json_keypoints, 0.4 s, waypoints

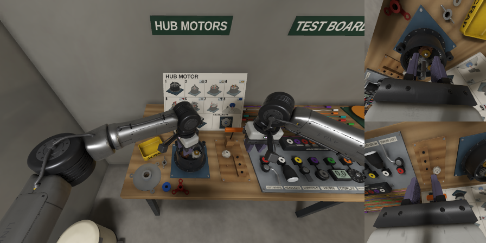R 533 -252 184, 0 0 -100, 1 100 0, 28. L 566 -12 125, -1 0 -100, 86 50 0, 30. Base. Head 0 46. Camera 241 0 612, 70 0 -72, 0 -100 0
{"right": {"points": [532.8, -252.2, 304.3, 532.5, -275.8, 184.2, 532.9, -228.2, 184.3]}, "left": {"points": [567.0, -12.1, 244.6, 587.7, 0.7, 124.5, 544.7, -24.5, 124.7]}, "base": [0.0, 0.0, 0.000], "head": [0.000, 0.801]}

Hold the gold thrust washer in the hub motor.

{"right": {"points": [532.8, -252.3, 304.1, 532.6, -275.9, 184.1, 533.0, -228.4, 184.1]}, "left": {"points": [568.2, -12.6, 219.8, 589.5, -0.2, 99.7, 546.2, -24.9, 99.8]}, "base": [0.0, -0.1, 0.000]}
